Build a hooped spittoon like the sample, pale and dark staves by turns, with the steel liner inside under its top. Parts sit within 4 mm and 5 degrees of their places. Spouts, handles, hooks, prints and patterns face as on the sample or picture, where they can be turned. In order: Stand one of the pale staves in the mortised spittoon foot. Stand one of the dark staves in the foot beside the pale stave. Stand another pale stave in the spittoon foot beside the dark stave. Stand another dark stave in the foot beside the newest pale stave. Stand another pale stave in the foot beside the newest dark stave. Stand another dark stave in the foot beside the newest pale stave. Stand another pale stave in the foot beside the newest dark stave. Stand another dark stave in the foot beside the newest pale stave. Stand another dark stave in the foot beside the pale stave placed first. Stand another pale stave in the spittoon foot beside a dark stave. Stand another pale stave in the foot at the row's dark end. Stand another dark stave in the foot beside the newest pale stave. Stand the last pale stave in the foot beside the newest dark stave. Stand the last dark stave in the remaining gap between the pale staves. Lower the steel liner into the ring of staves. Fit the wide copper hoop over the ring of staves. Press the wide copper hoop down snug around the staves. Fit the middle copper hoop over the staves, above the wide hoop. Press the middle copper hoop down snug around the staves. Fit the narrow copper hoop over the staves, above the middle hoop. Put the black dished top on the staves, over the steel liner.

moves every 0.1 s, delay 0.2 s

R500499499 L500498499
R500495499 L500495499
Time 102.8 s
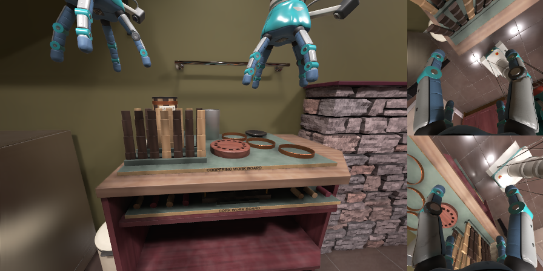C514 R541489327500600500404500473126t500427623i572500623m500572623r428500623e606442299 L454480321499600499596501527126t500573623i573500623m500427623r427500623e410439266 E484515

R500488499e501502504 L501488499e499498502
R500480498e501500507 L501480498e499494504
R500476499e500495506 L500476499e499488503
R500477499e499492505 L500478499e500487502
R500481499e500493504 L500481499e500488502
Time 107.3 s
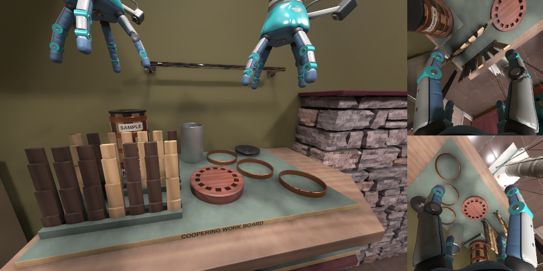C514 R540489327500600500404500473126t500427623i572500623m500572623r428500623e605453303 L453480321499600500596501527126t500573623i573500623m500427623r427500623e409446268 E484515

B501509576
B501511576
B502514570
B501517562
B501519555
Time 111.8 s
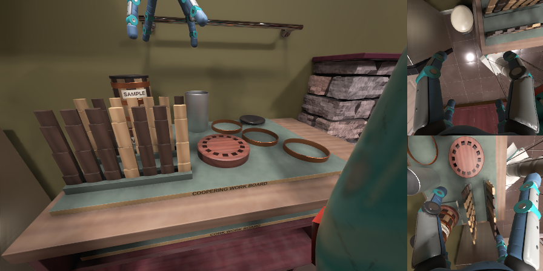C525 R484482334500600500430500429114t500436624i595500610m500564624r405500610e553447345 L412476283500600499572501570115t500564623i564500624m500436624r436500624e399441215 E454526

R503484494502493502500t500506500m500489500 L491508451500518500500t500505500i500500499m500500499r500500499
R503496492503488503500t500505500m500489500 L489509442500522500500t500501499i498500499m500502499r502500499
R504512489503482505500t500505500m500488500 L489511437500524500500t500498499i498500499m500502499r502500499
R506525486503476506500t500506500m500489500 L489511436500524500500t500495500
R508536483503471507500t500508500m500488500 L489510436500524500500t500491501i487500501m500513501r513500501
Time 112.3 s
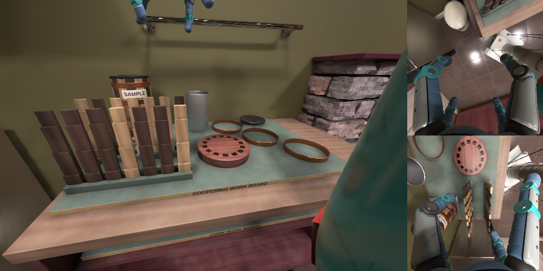C525 R485479331495600504444500417088t500447623i595500610m500548623r405500610e556444345 L407481257499600500591501541106t500561623i558500623m500442623r442500623e387443190 E454526

R509544480502467508500t500508500m500488500 L488511436500524500500t500499500i500500501m500500501r500500501
R509544481501468508500t500508500m500488500 L488511436499524500500t500500499i502500500m500498500r498500500
R508538483501472508500t500507500m500487500 L488511437499524500500t500502499
R506529487500478506500t500512500m500487500 L489509444500521500500
R504522491500484504500t500512500m500487500 L491508453500518500500
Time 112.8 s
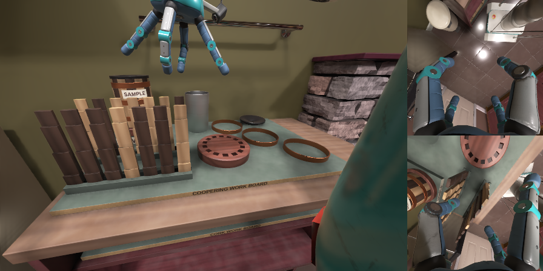C525 R488501322479598501496500400059t500458623i595500610m500531624r405500610e566454347 L400488223499600500600501497101t500558623i557500624m500443624r443500624e385449154 E454526

R503516494500489503500t500512500m500494500 L493506463499514500500
R502511495499492502500t500513500m500494500 L495504473499510500500
R501506497499495501500t500513500 L496503481500507500500
R501502499500498501500t500504498m500492497 L497502486500505500500
Rt500500499m500498499 L499501492500503500500
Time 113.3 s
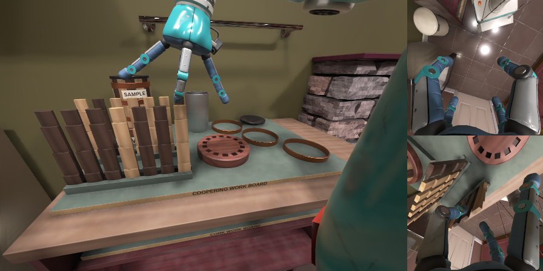C525 R489510319475597495517500401027t500478624i595500610m500519624r405500610e570459347 L396492205500600500596500474102t500558623i558500623m500442623r442500623e393448133 E454526

Rt500504499m500495498 L500499497
Rt500512496i499500500m500488494r501500500
Rt500518492i497500503m500479487r503500503
Rt500497501i498500502m500505502r502500502
Rt500493504i503500497r497500497
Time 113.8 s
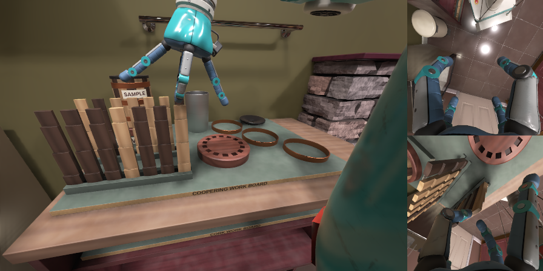C525 R490510319474597496517500402002t500490619i592500612m500505617r408500612e570459347 L396492203500600500596500471102t500558623i558500623m500442623r442500623e395448131 E454526

Rt500492505
hold
hold
hold
hold
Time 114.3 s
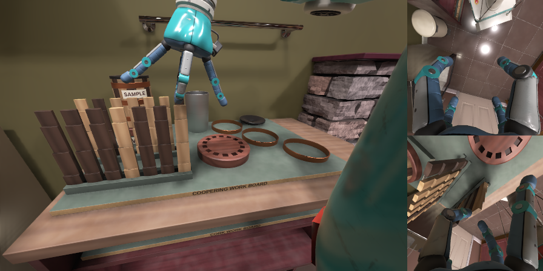C525 R490510319474597496517500402020t500483623i592500612m500516623r408500612e570459347 L396492203500600500596500471102t500558623i558500623m500442623r442500623e395448131 E454526

hold
hold
hold
hold
hold
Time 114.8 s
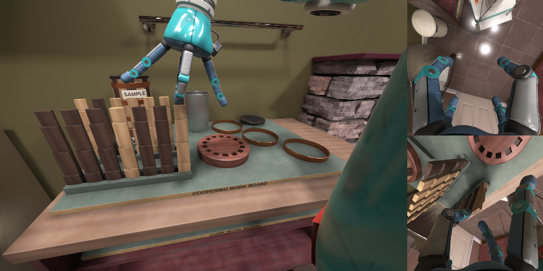C525 R490510319474597496517500402020t500483623i592500612m500517623r408500612e570459347 L396492203500600500596500471102t500558623i558500623m500442623r442500623e395448131 E454526

hold
hold
hold
R501498499
L501498499
hold
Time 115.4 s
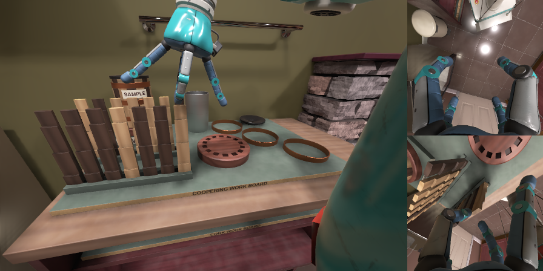C525 R490510319474597496517500402020t500483623i592500612m500517623r408500612e570459347 L396492203500600500596500471102t500558623i558500623m500442623r442500623e395448131 E454526

R500498500
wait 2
R501501500
R501505500
R501509501
R501512501499501500500t500502500i505500496m500499500r495500496
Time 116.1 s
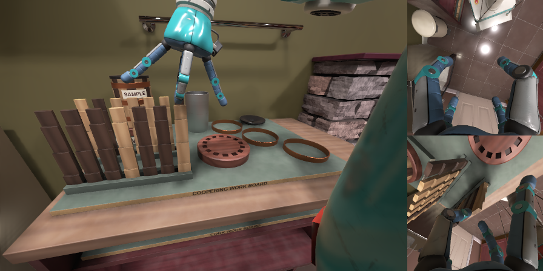C525 R490510319474597496517500402020t500483623i592500612m500517623r408500612e570459347 L396492203500600500596500471102t500558623i558500623m500442623r442500623e395448131 E454526

R501512501t500505500m500496500
R501509501t500505500
R501505500t500505500m500496500
Rt500505500m500495500
Rt500505500
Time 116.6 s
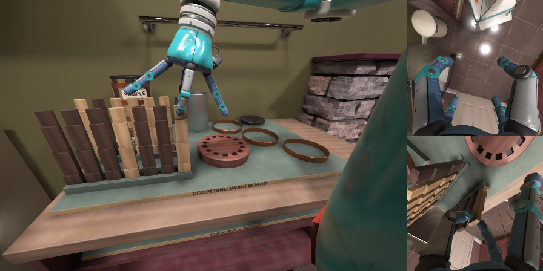C525 R490516320474597495516499401012t500488623i596500609m500513623r404500609e571462347 L396492203500600500596500471102t500558623i558500623m500442623r442500623e395448131 E454526

Rt500505500m500495500
Rt500503499m500497499
Rt500510494i499500501m500485491r501500501
R500495500t500517487i496500503m500474481r504500503
R500489500t500522483i494500505m500469474r506500505
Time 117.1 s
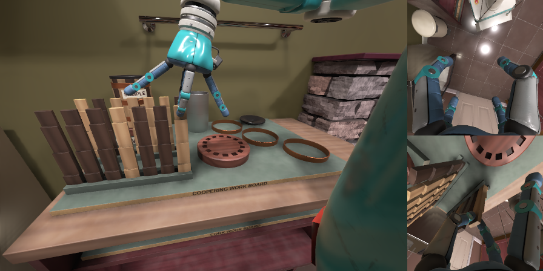C525 R490516319474597495516499401004t500492623i596500609m500510623r404500609e571462347 L396492203500600500596500471102t500558623i558500623m500442623r442500623e395448131 E454526

R502482501500498500500t500521484i495500504m500470475r505500504
R505477502500496500500t500520485i495500504m500470476r505500504
R512479506500491500500i495500504r505500504
R519484511500484500500i494500504r506500504
R529490516500477500500
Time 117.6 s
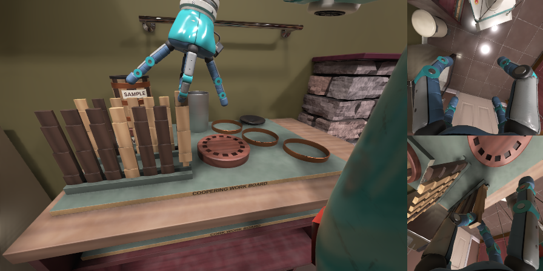C525 R492508321475597493523499403002t500494622i588500615m500509622r412500615e574458346 L396492203500600500596500471102t500558623i558500623m500442623r442500623e395448131 E454526

R537494521500469500500
R543498524500464500500i497500502r503500502
R547499526500461500500
R545501525500462500500
R539501522500466500500
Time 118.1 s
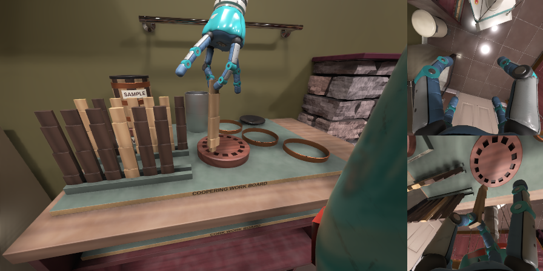C525 R513505332483597480572498431002t500494622i583500619m500509622r417500619e593453337 L396492203500600500596500471102t500558623i558500623m500442623r442500623e395448131 E454526

R531502517500472500500
R524504513500479500500
R517504509500485500500
R511502506501490500500
R506500503501495500500
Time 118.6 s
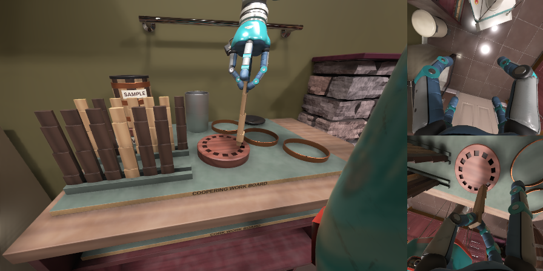C525 R529507340494596474596498471002t500494622i582500620m500509622r418500620e600451331 L396492203500600500596500471102t500558623i558500623m500442623r442500623e395448131 E454526

hold
hold
hold
hold
hold
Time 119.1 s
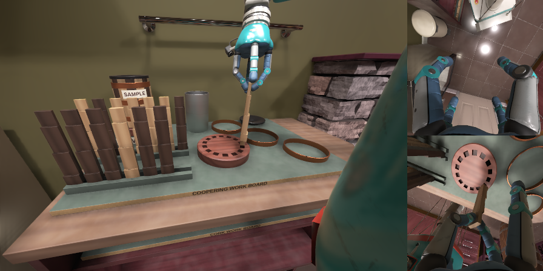C525 R530508341495597475597498475002t500494622i582500620m500509622r418500620e600450331 L396492203500600500596500471102t500558623i558500623m500442623r442500623e395448131 E454526

hold
R500502500500500499500
R500505500
R501505500499500499500
R501503500
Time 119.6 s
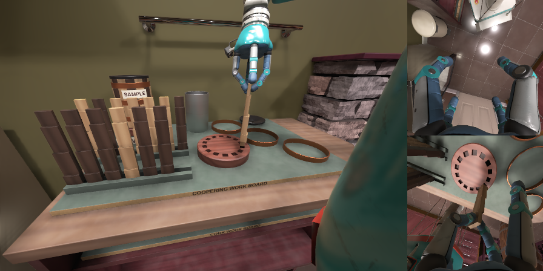C525 R530509341496597475597497476002t500494622i582500620m500509622r418500620e600451331 L396492203500600500596500471102t500558623i558500623m500442623r442500623e395448131 E454526

R501503500
R500504500
R501507499
R501510499
Rt500519487i501500499m500470476r499500499
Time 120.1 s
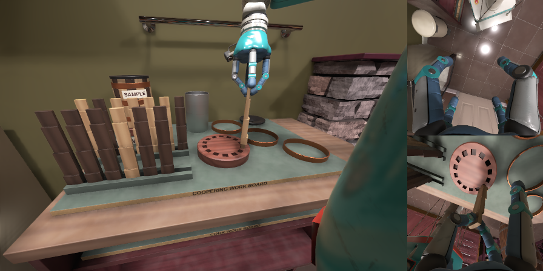C525 R530511341496597474597497476001t500494622i582500620m500509622r418500620e600452332 L396492203500600500596500471102t500558623i558500623m500442623r442500623e395448131 E454526

Rt500520486m500471477
hold
Ri498500501r502500501
hold
R501504499
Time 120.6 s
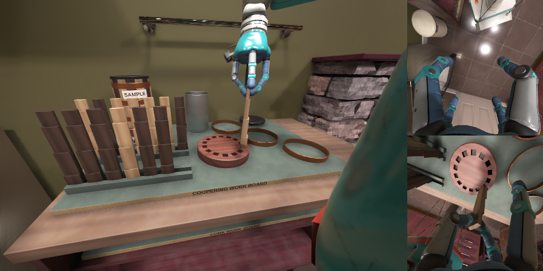C525 R530511341496597474597497475001t500494622i582500619m500509621r418500619e600452332 L396492203500600500596500471102t500558623i558500623m500442623r442500623e395448131 E454526

R501499499i497500501r503500501
R501495500
R501492499
R501492499t500521485i497500501r503500501
hold
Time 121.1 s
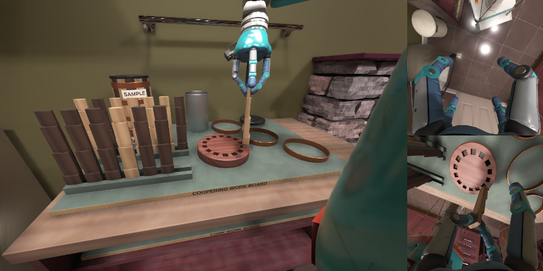C525 R530509341497596474597497476002t500493622i578500621m500509622r422500621e600451332 L396492203500600500596500471102t500558623i558500623m500442623r442500623e395448131 E454526

hold
hold
hold
hold
hold
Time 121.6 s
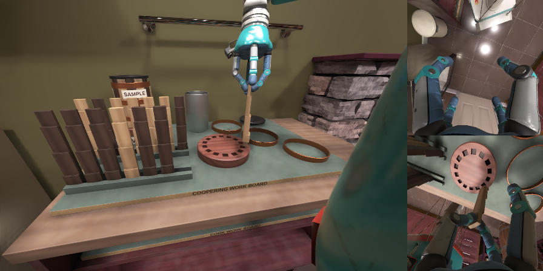C525 R530508341497596474597497476002t500493622i576500622m500509622r424500622e600451332 L396492203500600500596500471102t500558623i558500623m500442623r442500623e395448131 E454526

R500500501501500501500
R499502501501500502500
R500503501
R500503500500500501500
R500503500
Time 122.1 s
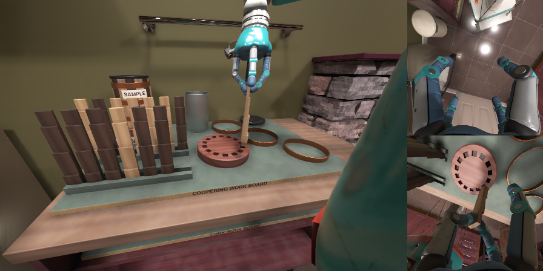C525 R530509341495597475597498476002t500493622i576500622m500509622r424500622e600451331 L396492203500600500596500471102t500558623i558500623m500442623r442500623e395448131 E454526

R501504499
R501506499
R501507500
R501506500
hold
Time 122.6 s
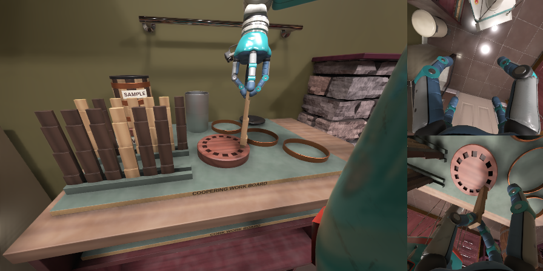C525 R530512342494597475597499476001t500494622i576500622m500509622r424500622e600451331 L396492203500600500596500471102t500558623i558500623m500442623r442500623e395448131 E454526

hold
R500509499
R500514499
R501517499
R502517499
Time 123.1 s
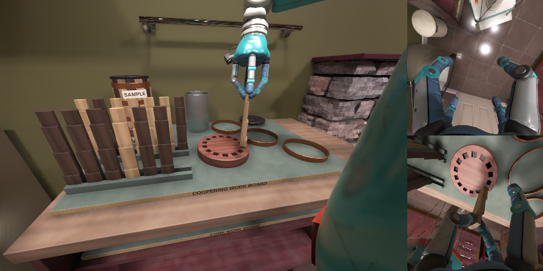C525 R530513342494597475597500475001t500494622i576500622m500509621r424500622e600452332 L396492203500600500596500471102t500558623i558500623m500442623r442500623e395448131 E454526

R502514499
hold
hold
R502505499t500516490m500477485
R502499500t500506497m500491496
